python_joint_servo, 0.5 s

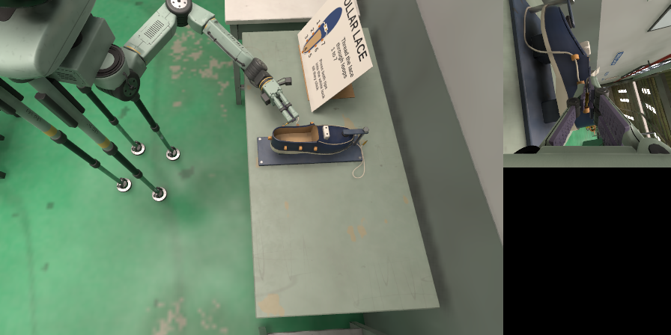R joints -75 97 108 103 -45 28 59, 840 33 127, 68 -73 2, -18 -14 97, 5. Torso joints 606. Base. Camera 809 -526 1024, -7 35 -93, 98 21 0
arm.servo_j([-1.305, 1.688, 1.876, 1.805, -0.794, 0.484, 1.032])
arm.gripper.move(0.005)
torso.move(0.606)
base.move(0.000, 0.000, 0.000)

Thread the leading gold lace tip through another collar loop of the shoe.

arm.servo_j([-1.291, 1.686, 1.881, 1.799, -0.785, 0.491, 1.027])
arm.gripper.move(0.000)
